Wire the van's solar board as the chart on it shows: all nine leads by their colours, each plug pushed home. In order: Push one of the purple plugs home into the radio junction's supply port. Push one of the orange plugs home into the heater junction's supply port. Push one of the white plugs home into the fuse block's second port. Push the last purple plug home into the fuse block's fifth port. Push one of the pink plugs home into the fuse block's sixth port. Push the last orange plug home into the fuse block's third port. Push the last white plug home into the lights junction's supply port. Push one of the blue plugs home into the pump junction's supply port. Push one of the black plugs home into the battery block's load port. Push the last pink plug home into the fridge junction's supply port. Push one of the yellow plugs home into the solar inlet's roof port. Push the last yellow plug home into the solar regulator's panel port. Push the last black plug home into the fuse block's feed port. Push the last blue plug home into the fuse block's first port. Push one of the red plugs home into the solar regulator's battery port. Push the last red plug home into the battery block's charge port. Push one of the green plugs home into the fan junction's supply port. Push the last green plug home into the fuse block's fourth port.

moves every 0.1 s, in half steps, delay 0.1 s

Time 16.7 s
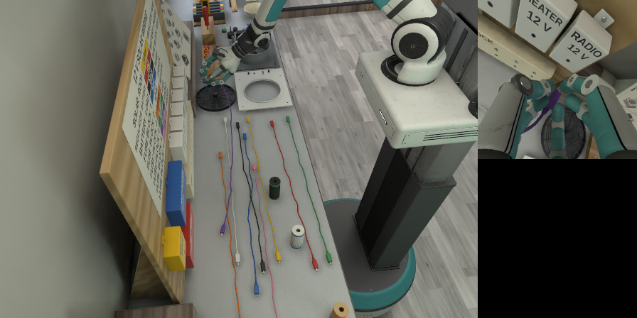C550 R463702525422562492510525596022t500481647i518494646m511515646r489517647l482493647e554576498

R466498495500486502500
R470500496500490500500
R474498496l508517492
R478496496r497480492
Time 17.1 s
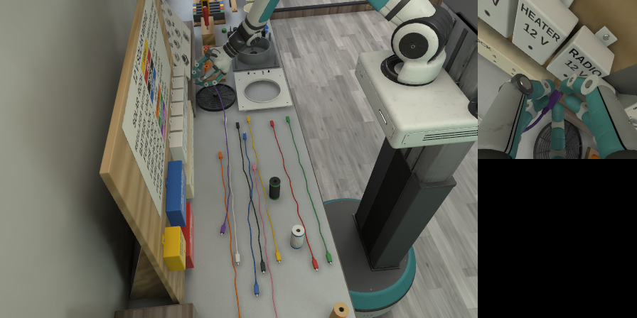C550 R455703523423562485501525597022t500481647i518494646m511515646r489517647l482493647e551581498

R484496497
R488498497
R490498497
R492496499
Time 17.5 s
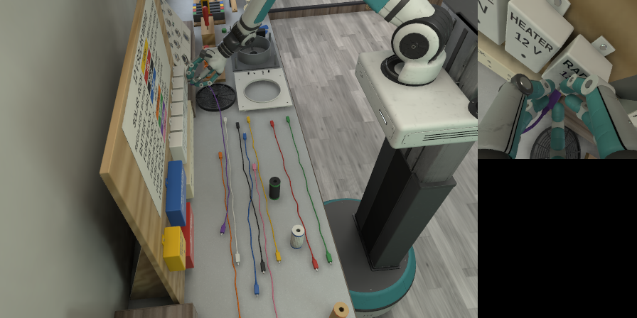C550 R451703523423562485501525597022t500481647i518494646m511515646r489516647l482493646e549582498

R496496500l509518492
R496498500500500502500r497480491l509518493
R494498501500502506500r497479491
R494498500499504512500
